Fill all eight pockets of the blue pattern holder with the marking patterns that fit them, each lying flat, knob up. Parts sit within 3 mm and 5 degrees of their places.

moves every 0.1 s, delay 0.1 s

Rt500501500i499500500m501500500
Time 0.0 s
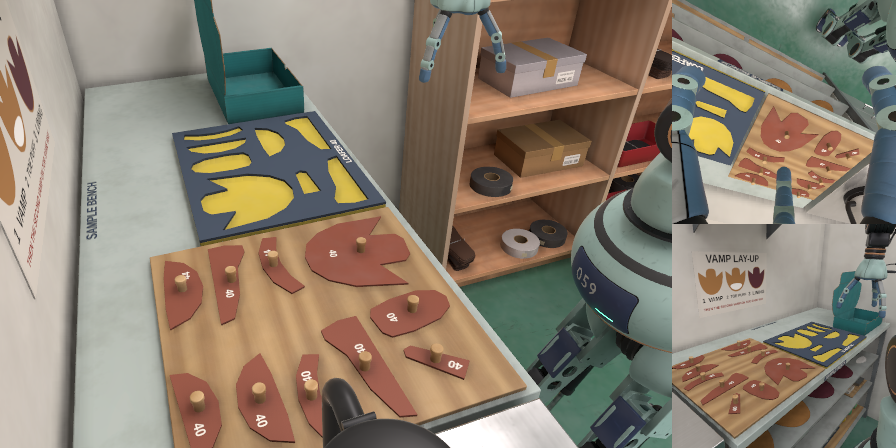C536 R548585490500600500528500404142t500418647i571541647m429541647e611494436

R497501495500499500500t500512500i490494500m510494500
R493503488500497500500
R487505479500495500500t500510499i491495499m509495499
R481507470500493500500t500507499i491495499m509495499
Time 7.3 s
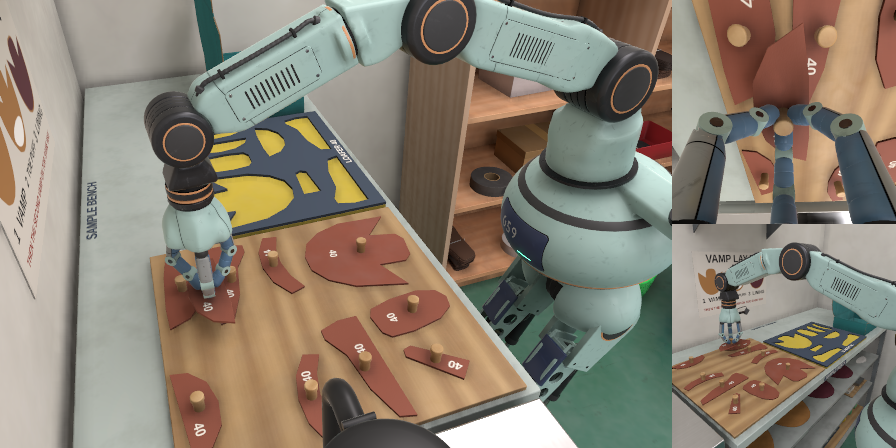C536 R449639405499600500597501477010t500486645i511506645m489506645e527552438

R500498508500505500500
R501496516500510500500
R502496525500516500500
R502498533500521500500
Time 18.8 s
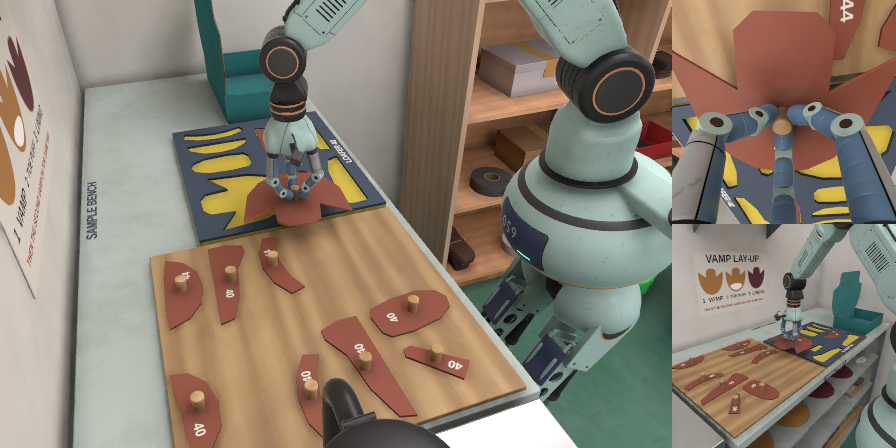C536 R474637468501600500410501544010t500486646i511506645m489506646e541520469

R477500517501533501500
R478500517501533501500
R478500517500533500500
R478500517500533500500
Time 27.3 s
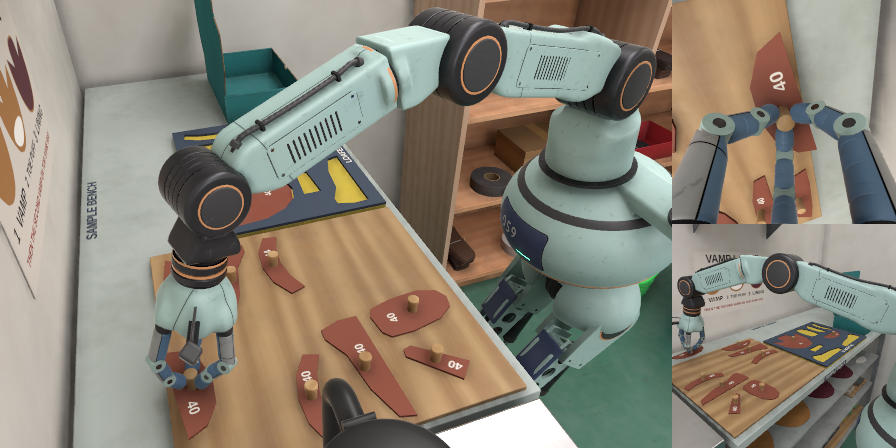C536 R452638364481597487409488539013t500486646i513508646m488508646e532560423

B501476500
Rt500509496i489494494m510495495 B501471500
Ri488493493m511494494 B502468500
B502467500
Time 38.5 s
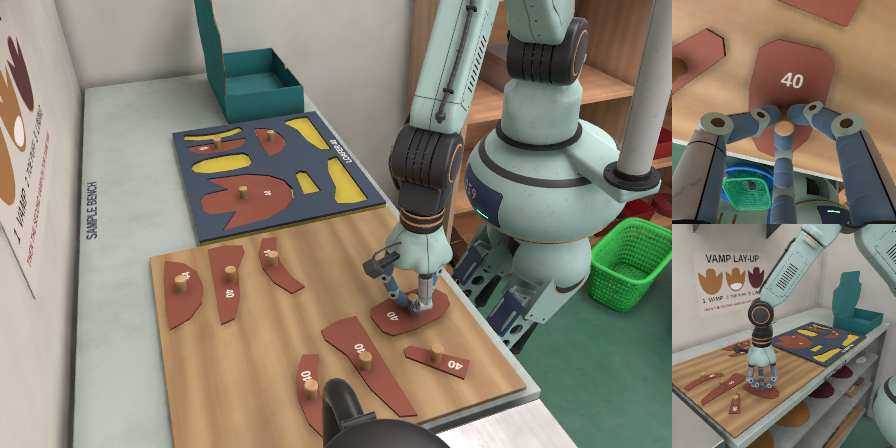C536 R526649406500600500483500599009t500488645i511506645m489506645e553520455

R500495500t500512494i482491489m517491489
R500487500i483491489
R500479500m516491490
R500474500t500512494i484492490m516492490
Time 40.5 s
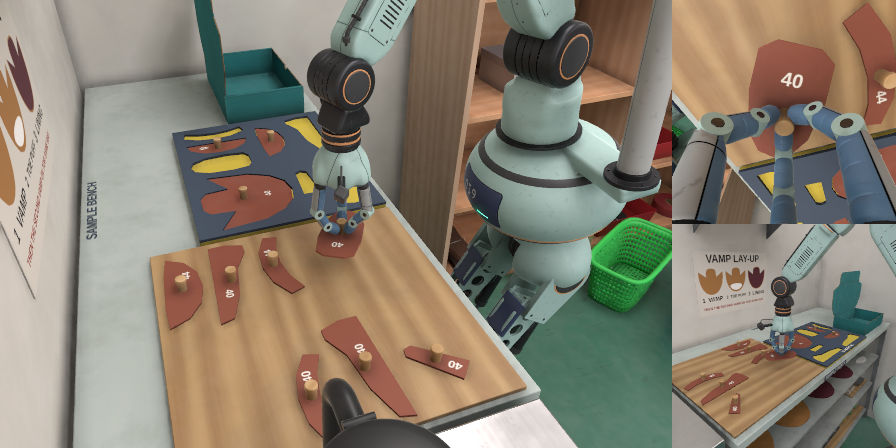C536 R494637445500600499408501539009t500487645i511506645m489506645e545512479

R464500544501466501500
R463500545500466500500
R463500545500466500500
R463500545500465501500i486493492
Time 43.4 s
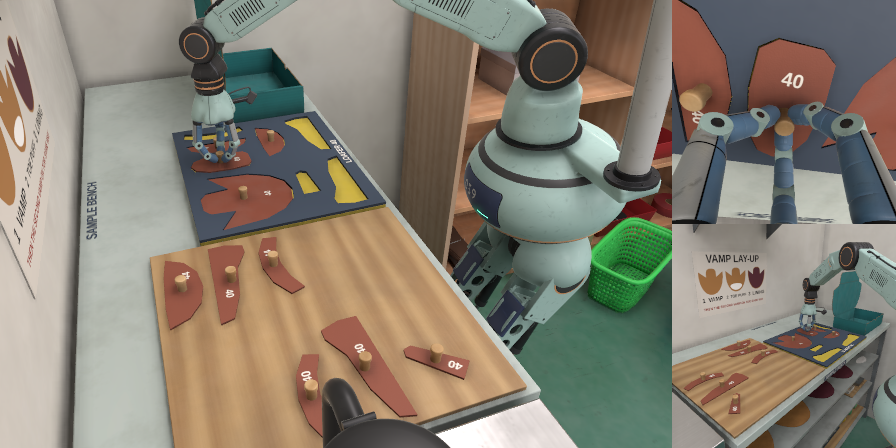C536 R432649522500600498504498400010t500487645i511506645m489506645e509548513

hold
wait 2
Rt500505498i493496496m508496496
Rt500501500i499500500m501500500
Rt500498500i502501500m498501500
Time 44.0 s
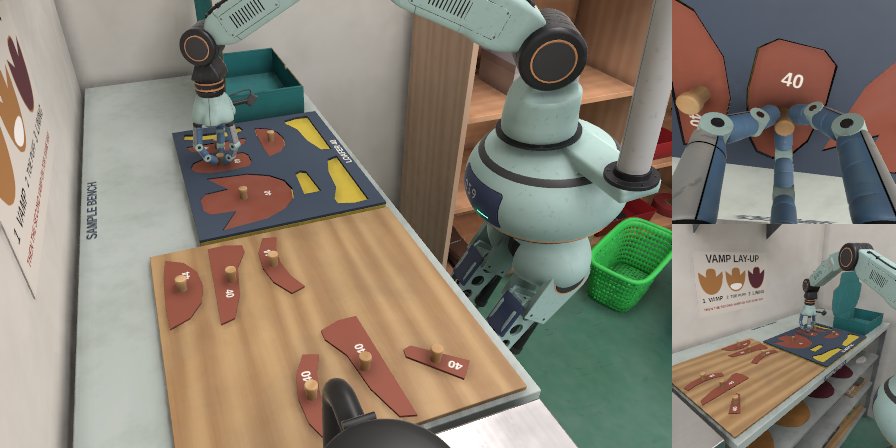C536 R432650522500600498504498400012t500486646i512507646m488507646e509548513

Rt500496500i503502500m497502500
Rt500489500i509506500m490506500
Rt500487500i511507500m489507500
Rt500491501i509505501m491505501
hold
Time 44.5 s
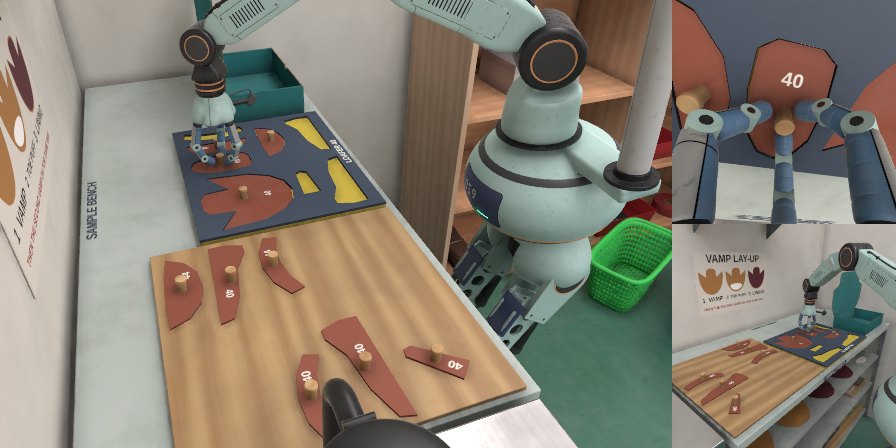C536 R432650522500600498504498400034t500474646i521512646m479512646e509548513

Rt500499501
hold
R500495499
R500487498500501500500
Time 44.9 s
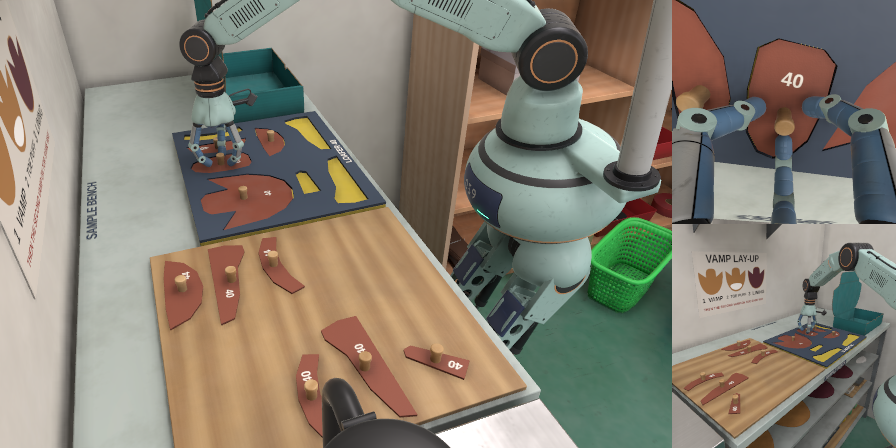C536 R432649522500600498504498400039t500472647i524514647m476513647e509548513

R503479492500503500500
R507474482500506500500
R512475468500510500500
R517482454501515500500
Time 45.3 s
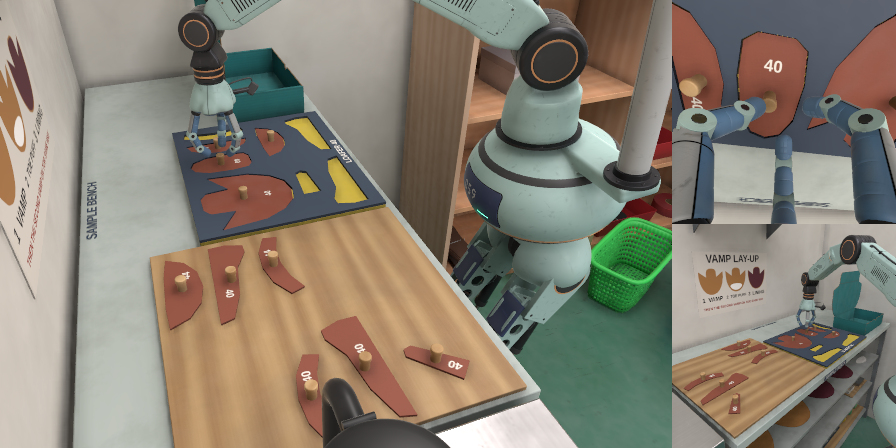C536 R435639514500600498494498400039t500472647i524514647m476513647e514539509

R520489445501518499500
R521495442500518499500
R521499444500518499500
R521500444500519499500
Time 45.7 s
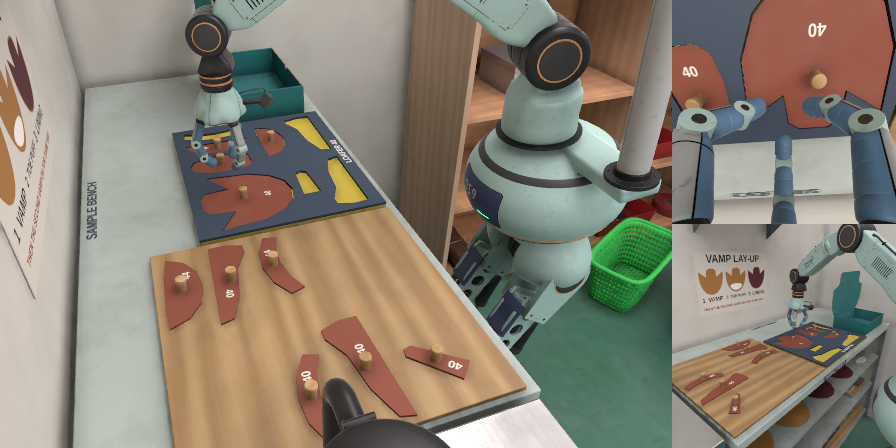C536 R443636492500600499471499404039t500472647i524514647m476513647e519532500

R521500442500519499500
R521500442500519499500
R520500443500518499500
R520500443500519499500
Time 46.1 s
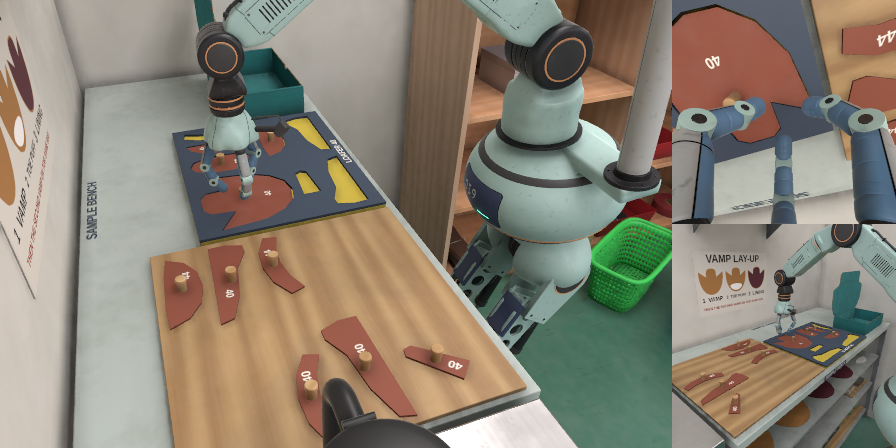C536 R453636464501600500442500419039t500472647i524514647m476513647e524528485

R521500444500519499500
R521500444500518500500
R520500443500518500500
R520500442499519499500
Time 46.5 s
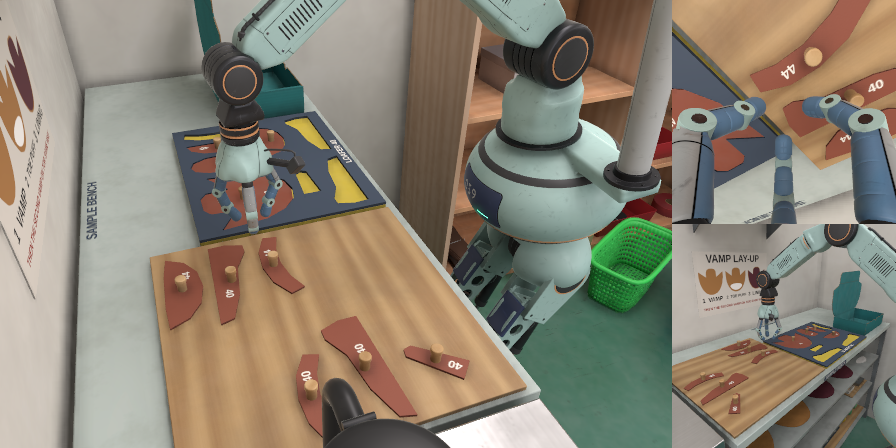C536 R462636438501600501421501438039t500472647i524514647m476513647e528529473

R521500442499519499500
R521501444500519499500
R521500443500519499500
R520500442499519499500
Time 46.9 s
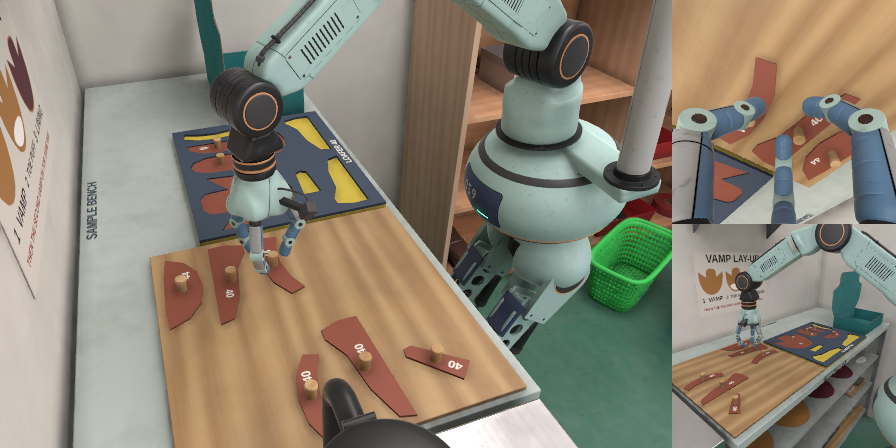C536 R470636416502600500408502460039t500472647i524514647m476513647e531533464

R520500443499518500500
R520500443499518500500
R520501443499519499500
R519502446499518499500
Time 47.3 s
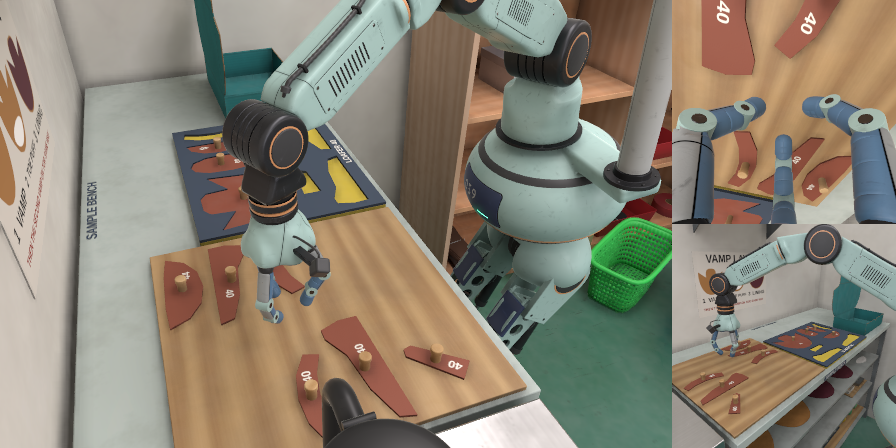C536 R481636388503600499400503491039t500472647i524514647m476513647e535544448

R518503451499516500500
R515504460500513500500
R510506471499509500500
R506509481499506500500
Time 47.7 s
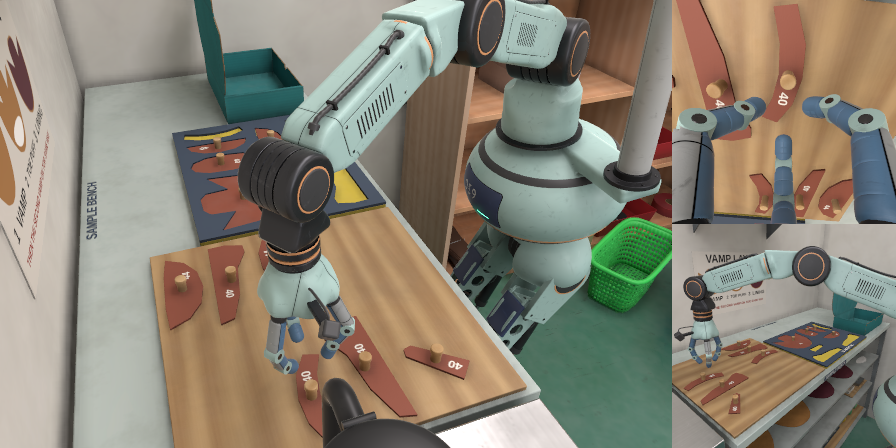C536 R487638371503600499401504510039t500472647i524514647m476513647e537555439

R503507491
hold
hold
hold
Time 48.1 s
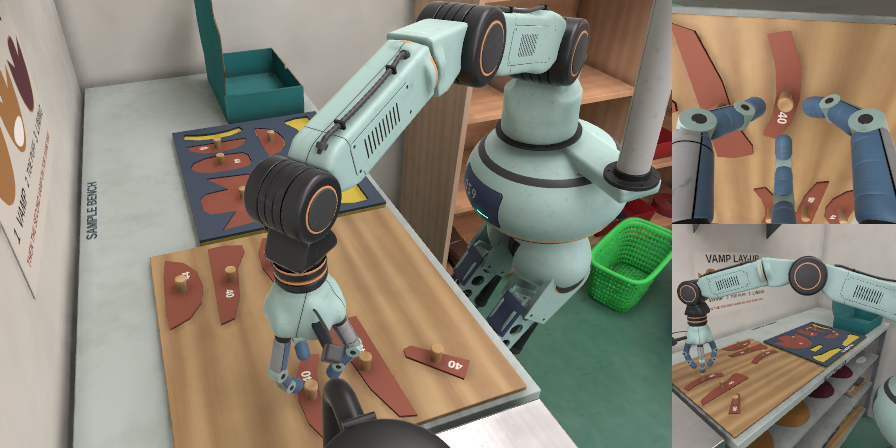C536 R488640367503600498401504514039t500472647i524514647m476513647e538561436

R499512499t500512500i490494500m510494500
R499523498500501500500
R500522498t500511500i489494500m511494500
R500514500t500507497i490495496m510495496
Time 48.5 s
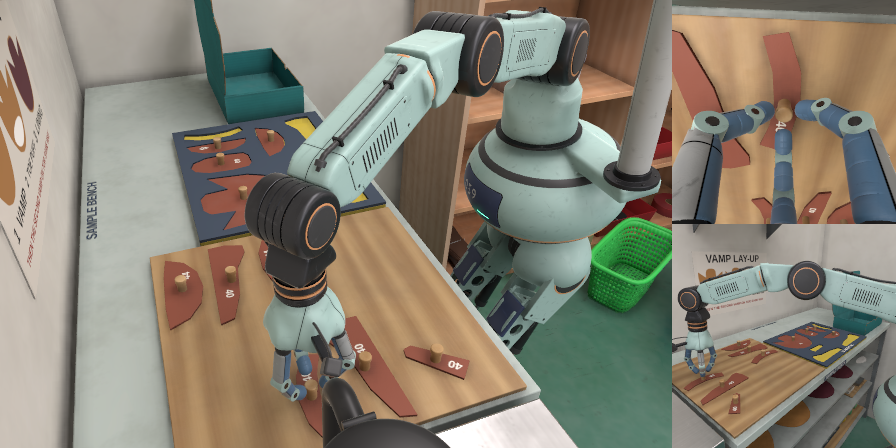C536 R488646367503600498401504515021t500483647i517509647m483509647e538564436

R500507500t500502500i497498500m503499500
R500503500t500505498i495497497m506497497
Rt500509496i489494494m511494494
Rt500513493i484491490m516491490
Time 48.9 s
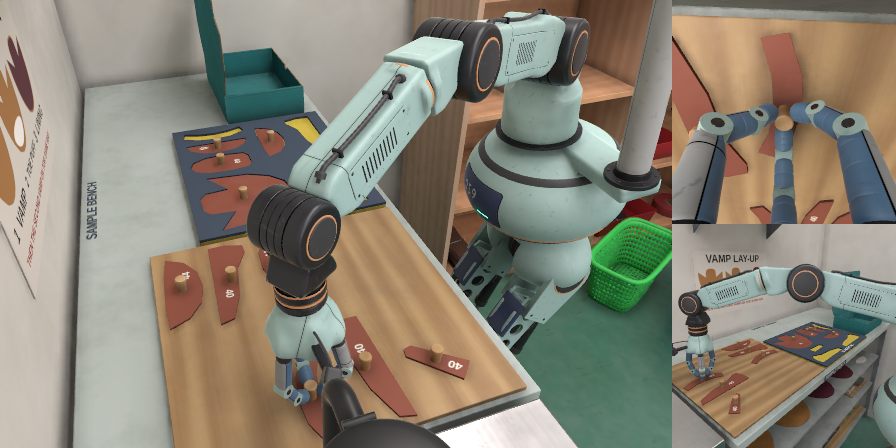C536 R488648367503600498401504515012t500486646i513507646m488507646e538566435

Rt500512494i486492492m514492492
R500500500
R500492500i485492491m514491491
R500483500t500512494
R500475500
R500474500m515491491
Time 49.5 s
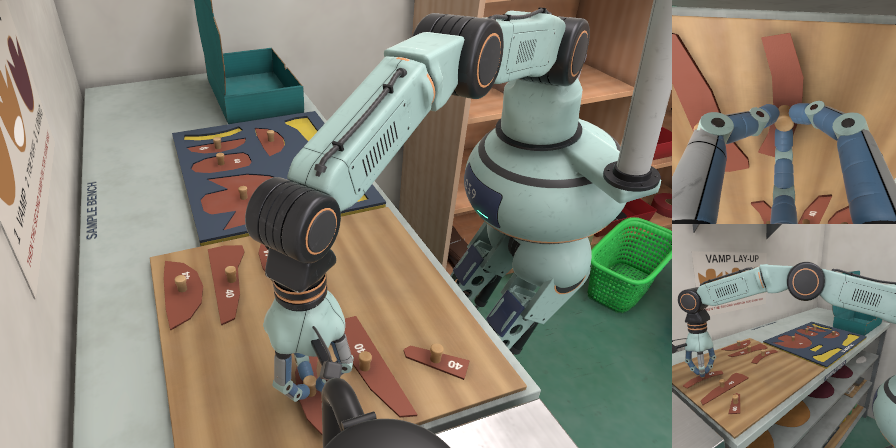C536 R488645367503600498401504515012t500486646i512507646m488507646e538564436

R500484500
R500494500
hold
hold
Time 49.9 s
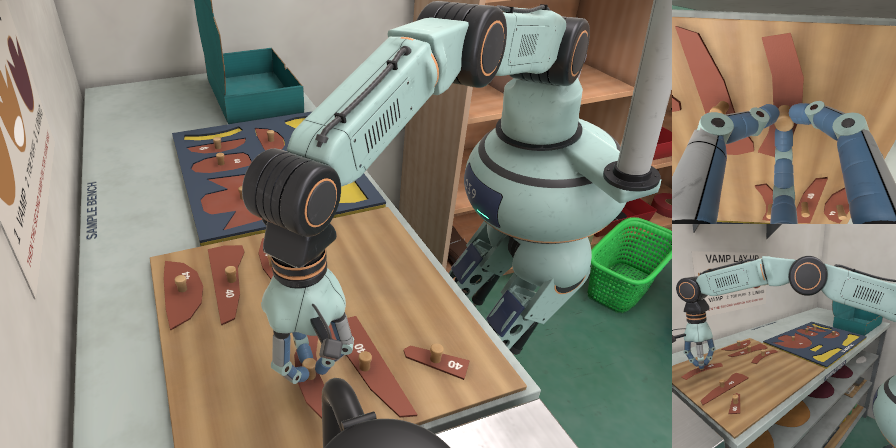C536 R488638367503600498401504515012t500486646i512507646m488507646e538561436

hold
B500495500
B500487500
B501479500
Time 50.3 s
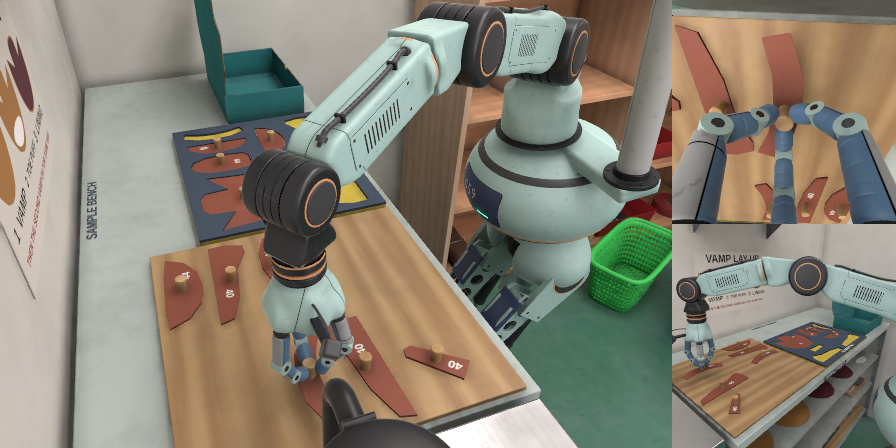C536 R488638368503600498401503515012t500486646i512507646m488507646e538561439

B501475500
B501477500
B501482500
B501490501
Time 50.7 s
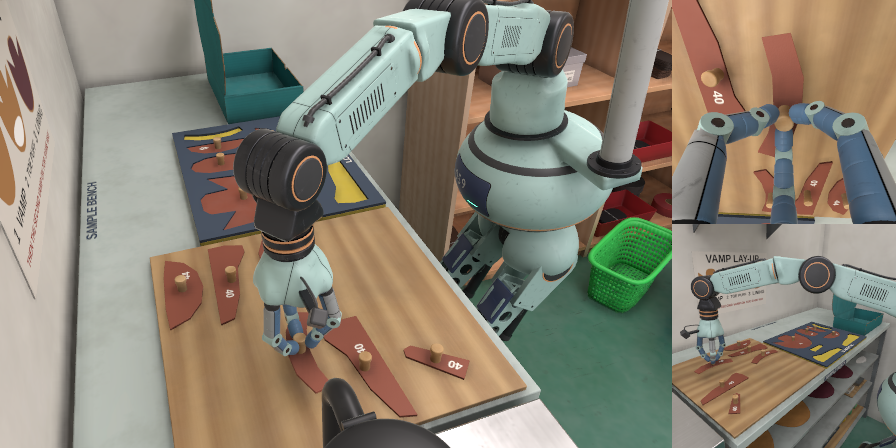C536 R484637379503600498401504515012t500486646i512507646m488507646e534561448

hold
hold
hold
hold
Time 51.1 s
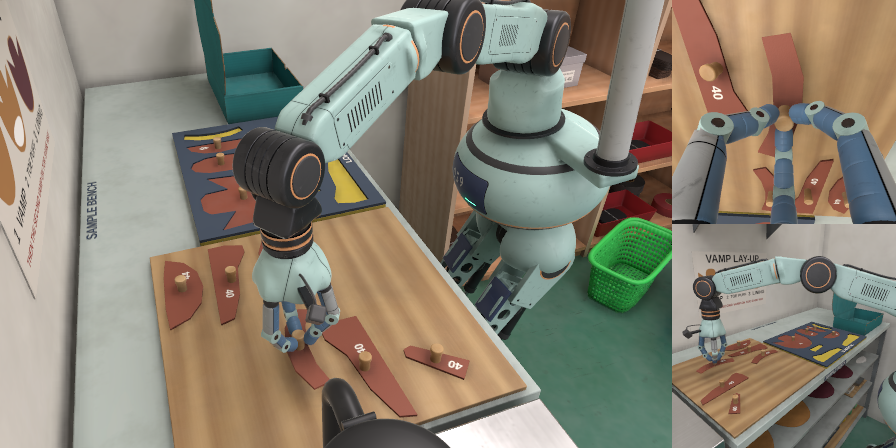C536 R484638378503600498401504514012t500486646i512507646m488507646e534561448

hold
hold
hold
R497497508500498500500
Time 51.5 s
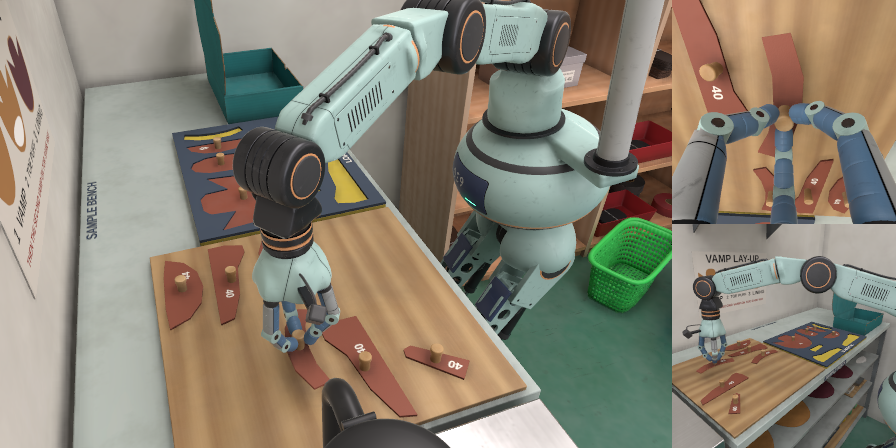C536 R484638379503600498401504514012t500486646i512507646m488507646e534561448

R494495518500495500500
R490495529500492500500
R487497538500490500500
R484498548500488500500
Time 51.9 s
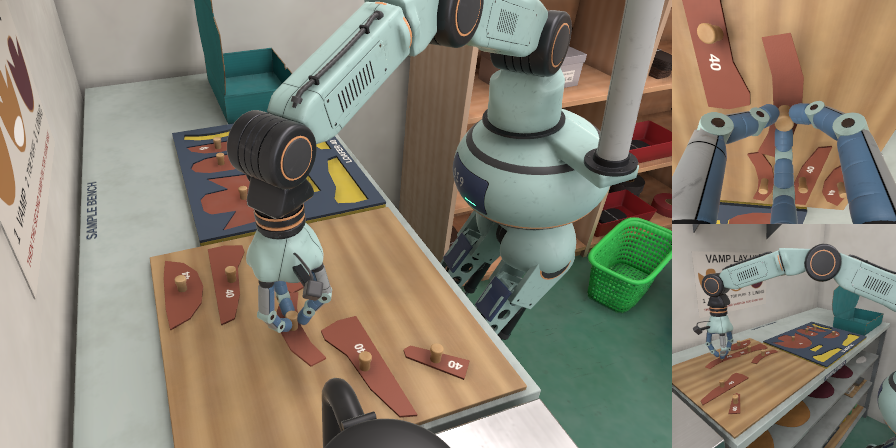C536 R481636388503600498400503505012t500486646i512507646m488507646e533553453

R480498556500485499500
R479499560501484499500
R479500560501484500500
R480500559501484500500
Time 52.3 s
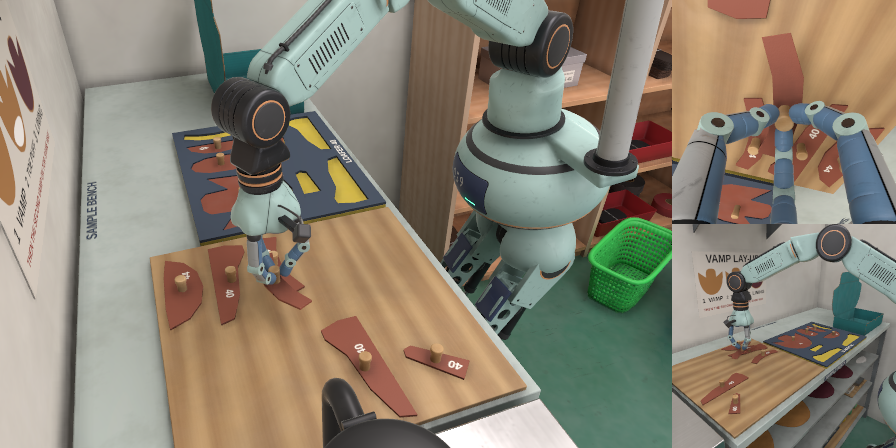C536 R471636416504600499402504480012t500486646i512507646m488507646e528537469

R480499559501484500500t500513494i485492492m515490491
R479499559500485500500
R479500558500485499500
R479500559501484499500
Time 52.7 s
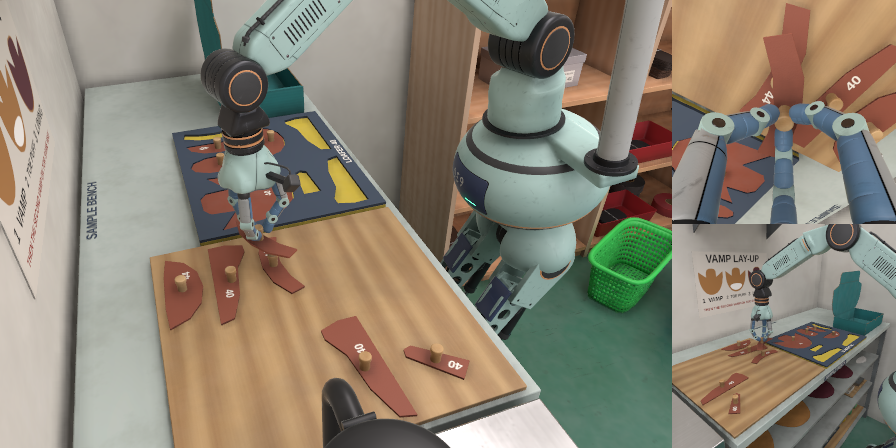C536 R462636442505600499410504457012t500487646i512507646m487507646e524531482

R479500559501484500500t500511494i487492492m513491492
R480500558501484500500t500510495i488493494m512491493
R480500558501484500500i489493494m512492493
R480500558501484500500
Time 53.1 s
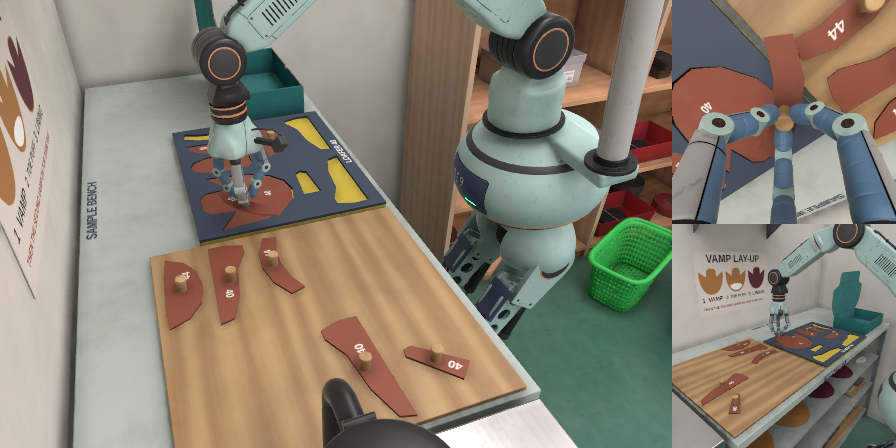C536 R454635465505600501421504439012t500486646i512507646m487507646e522529491

R479500558501484500500t500509495m511492494
R479500558501485500500i490494494
R479500559500485501500m511493494
R480500558500484501500
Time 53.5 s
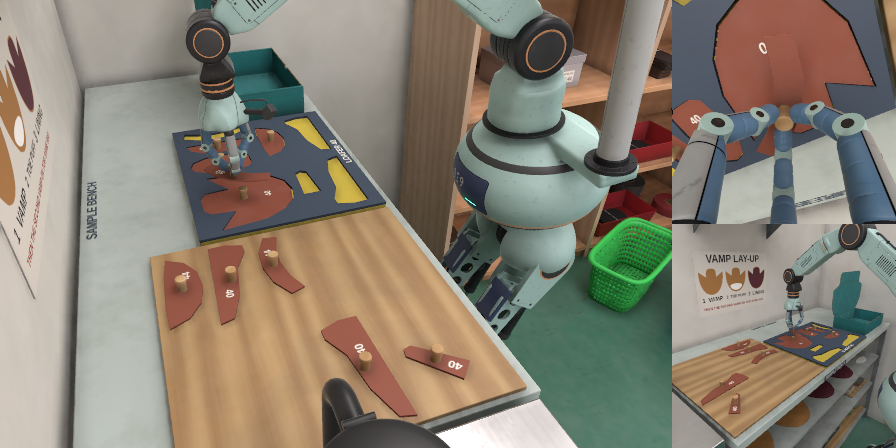C536 R444635491504600502438505422012t500486646i512507646m487507646e517530502

R480500558501484500500t500511494i488493493m513492492
R479500558501484500500i487492493m514491492
R479501559501484500500t500512494m514491491
R479500558501485500500i486492492m515491491
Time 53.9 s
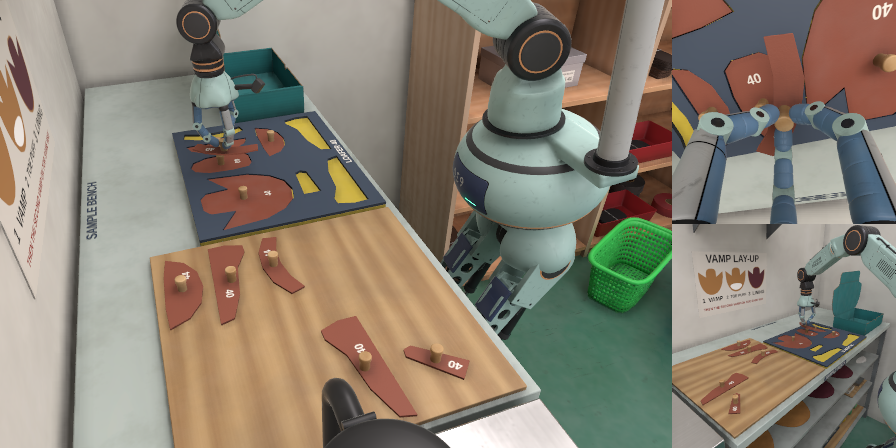C536 R434636521503600504462505408012t500486646i512507646m487507646e511536517

R479500558501485501500
R480502556500485501500
R481505553500485501500
R484509545501488500500
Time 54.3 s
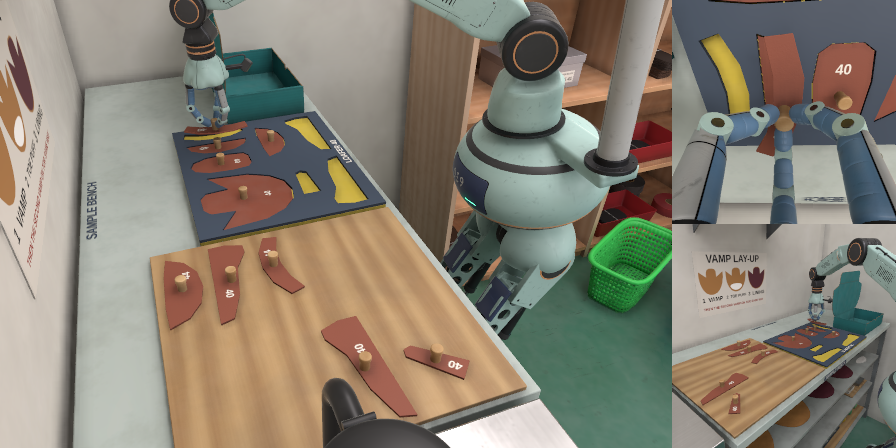C536 R427636543502600504481504402012t500486646i512507646m487507646e507543526

R488512534501491500500
R493514520501494501500
R497513509
R499507503
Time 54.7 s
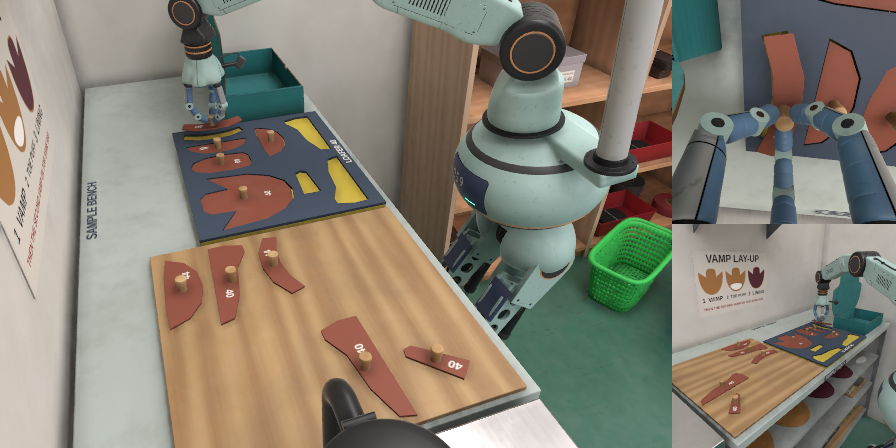C536 R422641556502600505493505400012t500486646i512507646m487507646e503555534

hold
hold
hold
R500506500498498501500
R500511500497496501500i487491492
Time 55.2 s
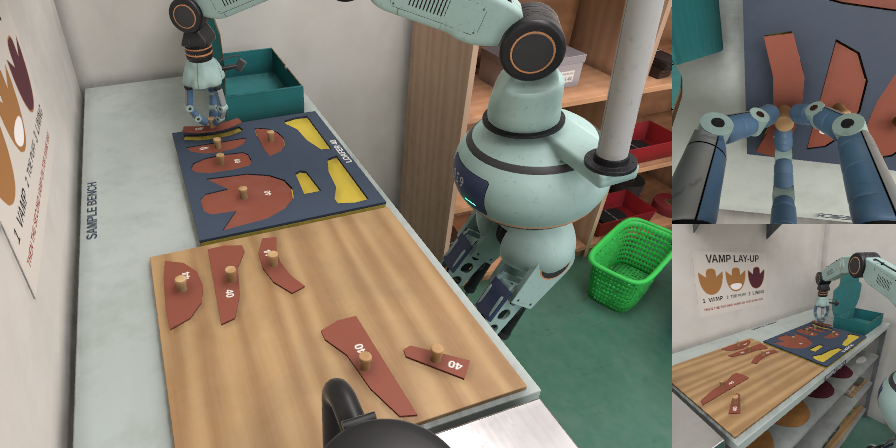C536 R422643556501600505494505400012t500486646i512507646m487507646e503556535

R500511501
R500508500499499500500
R500507499
R500506500
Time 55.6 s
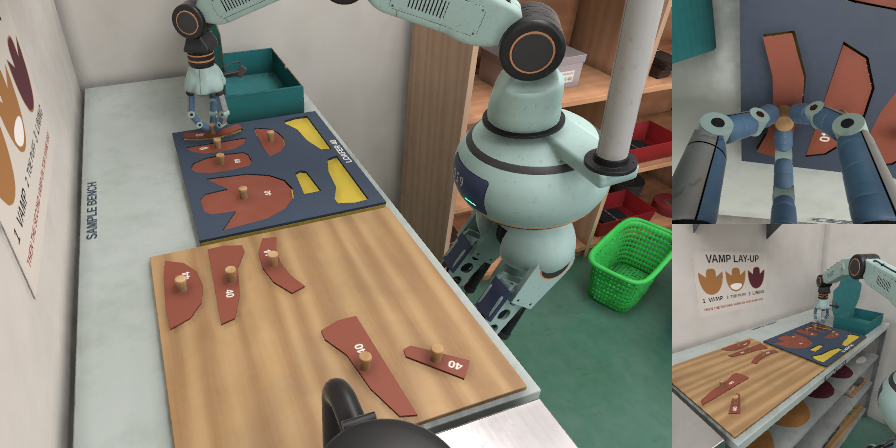C536 R422647556500600502497502400012t500486646i512507646m487507646e502558536

hold
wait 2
Rt500506497i493496496m508495496
Rt500499500i499500500m501500500
Rt500498500i502501500m498501500
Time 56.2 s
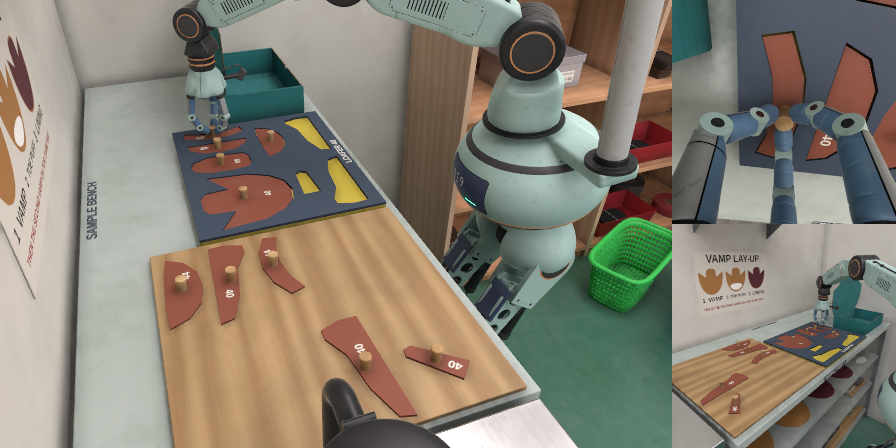C536 R422648556500600502497502400014t500485646i513507646m487507646e502559536

Rt500496500i503502500m496502500
Rt500490500i509505500m491505500
Rt500489500i510506500m490506500
Rm493505500
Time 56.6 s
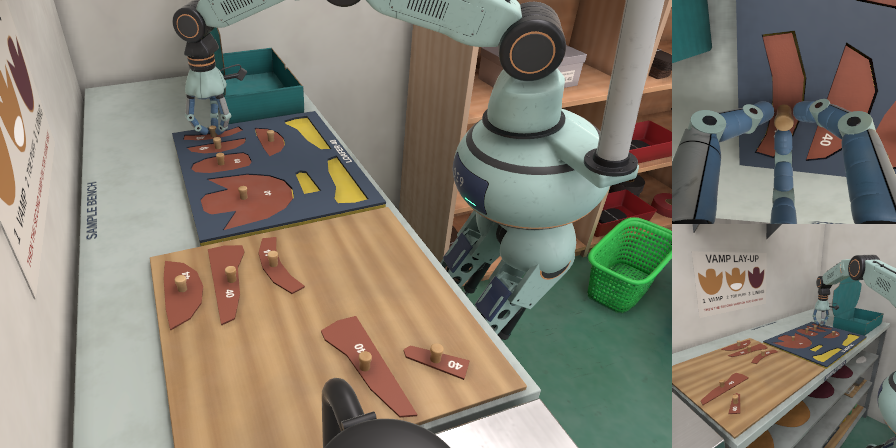C536 R422648556500600502497502400027t500478646i518510646m481510646e502559536

hold
hold
hold
R501496499
R501488497
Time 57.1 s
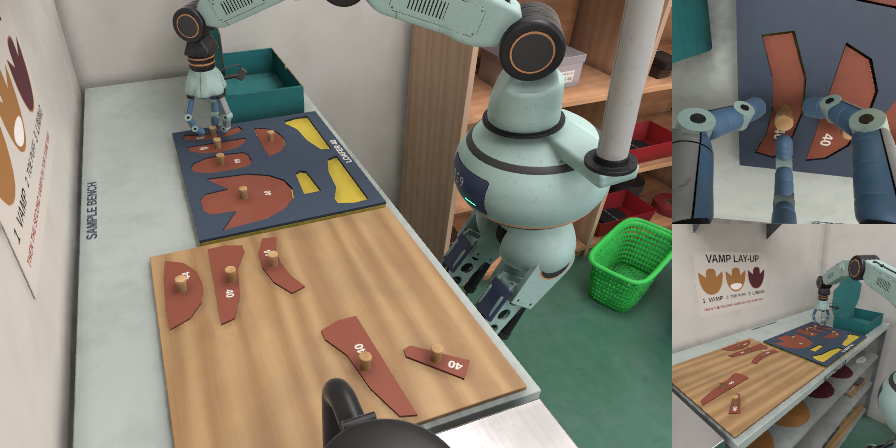C536 R422648556500600502497502400039t500473646i524514646m476514646e502559536

R502480490500498500500
R505476479500496500500
R509479466500494500500
R512485452499491500500
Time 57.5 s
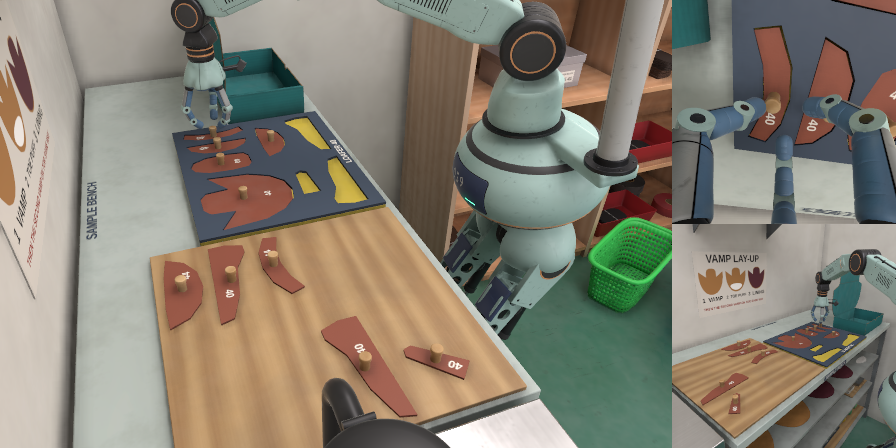C536 R424639549500600502501502400040t500473646i524514646m476514646e506548530

R513492445499490500500
R514496442499489500500
R514499443499489500500
R514500443499489500500
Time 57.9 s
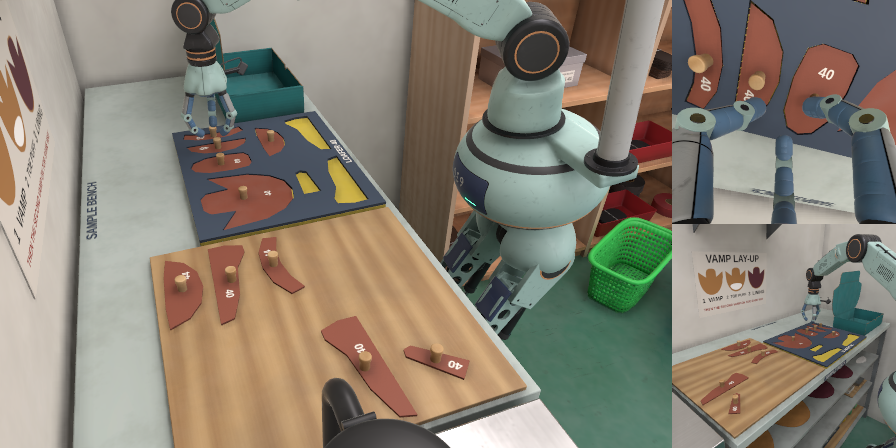C536 R429636525499600501517502401040t500473646i524514646m476514646e510538518

R514500442499489500500
R513500443499490500500
R513500444499490500500
R514500442498489500500
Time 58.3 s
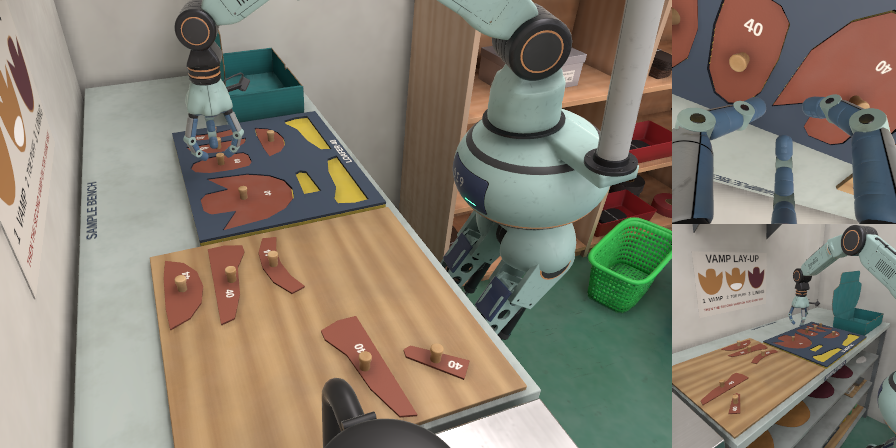C536 R435636499498600500532501405040t500473646i524514646m476514646e514534506

R514499443498489500500
R514500443499489500500
R513500442499489500500
R513500442499490499500
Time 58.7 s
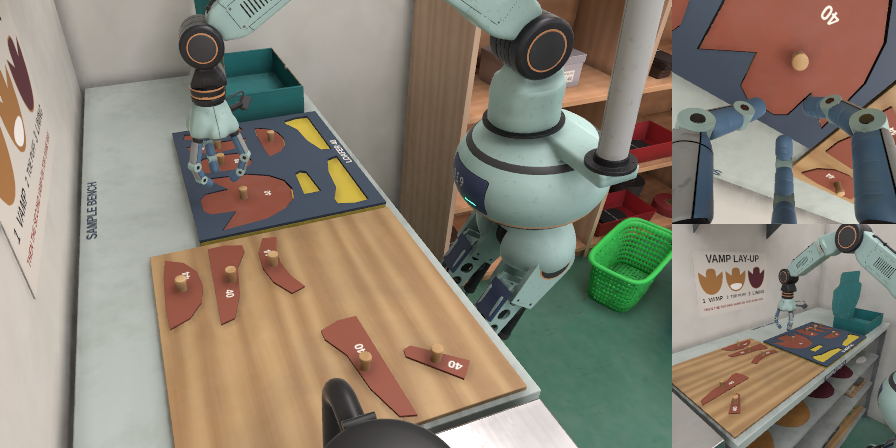C536 R441636474498600499548500412040t500473646i524514646m476514646e517533495

R514500442499490499500
R514500442498489500500
R513501443498489500500
R513501446499490500500
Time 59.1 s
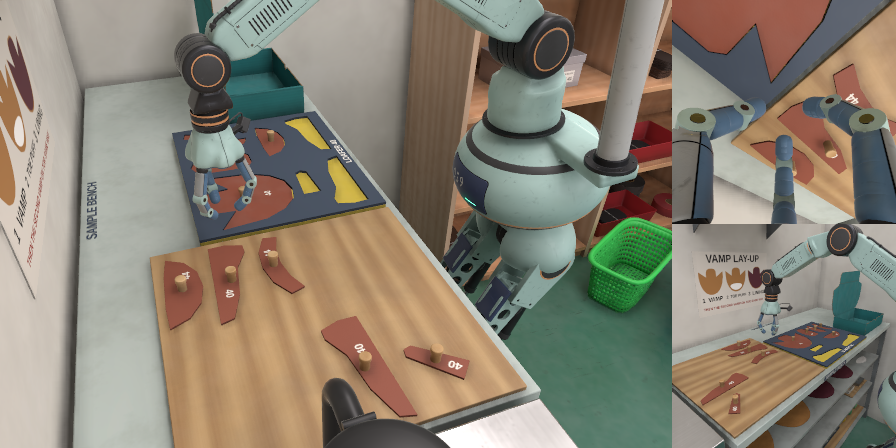C536 R447636451499600498560499420040t500473646i524514646m476514646e519536486

R511503451499491500500
R509505459499492500500
R507506471499495500500
R504507483499497500500
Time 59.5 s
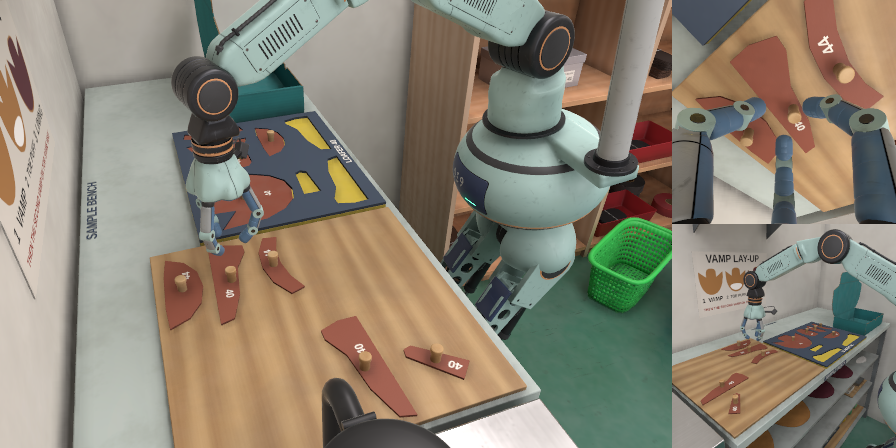C536 R452638428499600497571498430040t500473646i524514646m476514646e520543474

R502507492499498500500
R501503497
hold
R500500500
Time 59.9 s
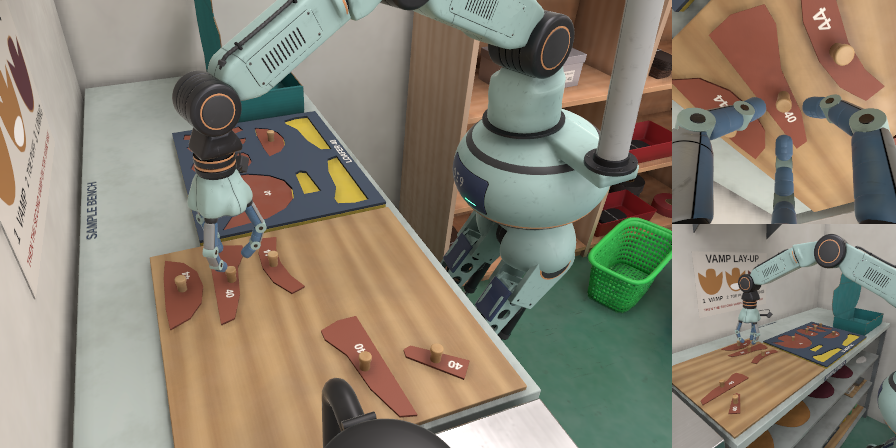C536 R453640425500600496573497431040t500473646i524514646m476514646e520545473

hold
R500506499t500511500i490495500m510494500
R500517499
R499521499t500511500i490494500m510494500
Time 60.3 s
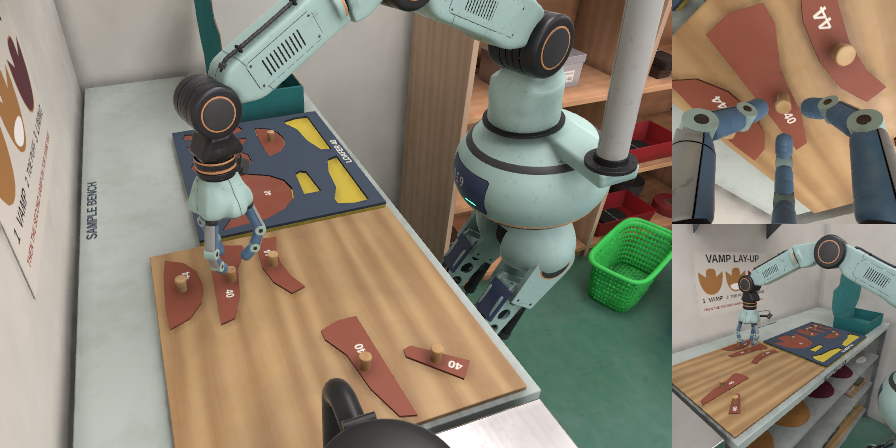C536 R453643424500600496573497431025t500481646i518511647m482510647e519547472

R499517499t500503499i495497498m505497498
R500510500t500511495i485491492m515491492
Rt500502499i497498498m504498498
Rt500509497i489493495m511494495
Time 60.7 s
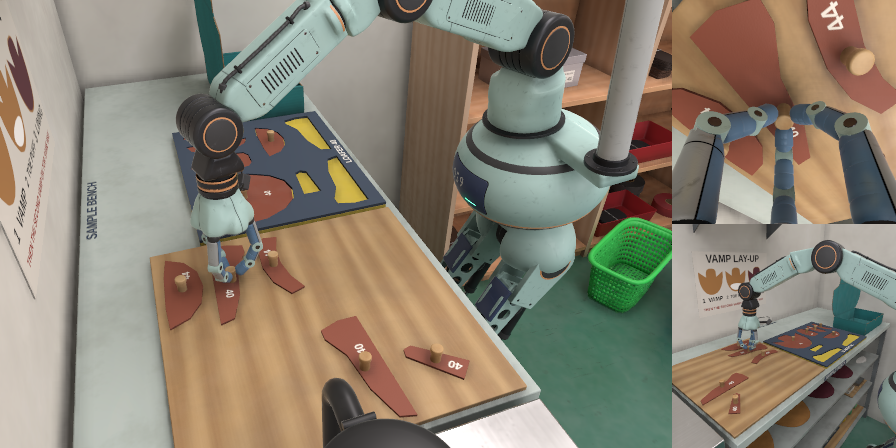C536 R453648424500600496573497431013t500485646i513508645m488507645e518549472

R500501500t500517491i480488487m521488486
Rt500524485i472483478m529483477
Rt500522487i474484480m527484480
R500496500t500520488i476485482m525485481
R500488500t500519489i477485483m524486482
R500479500i477486484m523486483
